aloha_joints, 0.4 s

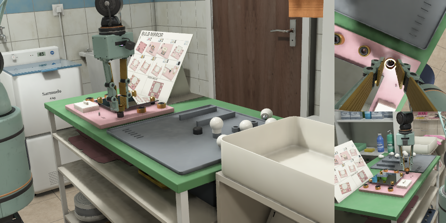R joints 34 20 139 -1 21 -138, 427 -265 72, 0 0 -100, -97 -26 0, 32. Torso joints 50. Base. Camera -169 -1557 430, 50 82 -27, 84 -54 -7
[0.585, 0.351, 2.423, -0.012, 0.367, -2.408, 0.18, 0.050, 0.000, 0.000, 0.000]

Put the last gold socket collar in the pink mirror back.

[0.589, 0.356, 2.424, 0.001, 0.359, -2.422, 0.14, 0.051, 0.000, 0.000, 0.000]
